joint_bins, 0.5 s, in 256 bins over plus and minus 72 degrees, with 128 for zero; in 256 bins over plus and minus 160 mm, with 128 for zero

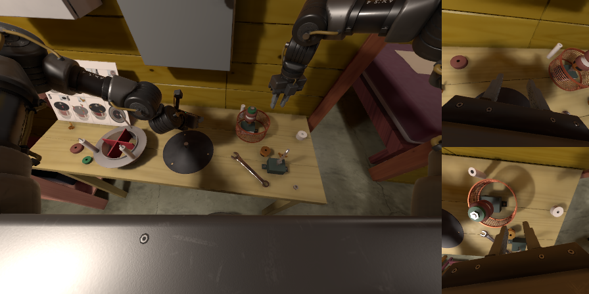R joints 111 24 -117 87 -73 20 -40, 583 -229 199, 0 0 -100, 20 -98 0, 32. L joints 99 27 -124 121 -33 -50 -38, 571 115 134, 69 -29 -67, -39 -92 0, 50. Torso joints 697. Base. Camera 119 1 618, 53 0 -85, 0 -100 0

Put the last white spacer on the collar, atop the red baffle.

112 125 125 116 137 119 137 73 113 123 127 89 176 188 58 116 129 128 128 128
